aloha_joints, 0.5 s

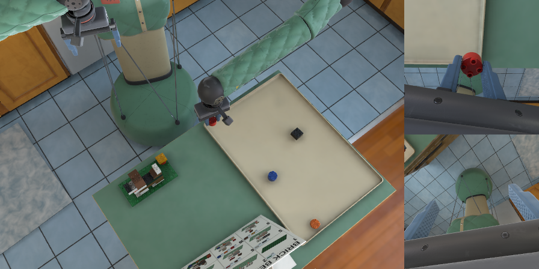R joints 115 40 -75 125 -56 103 -89, 490 -81 450, 0 0 -100, 0 -100 0, 110. L joints 103 54 -111 126 90 -77 81, 610 217 78, 0 0 -100, 18 -98 0, 31. Torso joints 662. Camera 1204 79 1335, -40 7 -91, 22 97 -3
[1.800, 0.951, -1.936, 2.208, 1.570, -1.351, 1.417, 0.28, 2.013, 0.703, -1.311, 2.184, -0.978, 1.794, -1.548, 1.00, 0.662]

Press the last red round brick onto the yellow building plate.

[1.778, 0.701, -1.871, 2.072, 1.626, -1.352, 1.174, 0.00, 2.014, 0.703, -1.310, 2.185, -0.977, 1.794, -1.546, 1.00, 0.662]
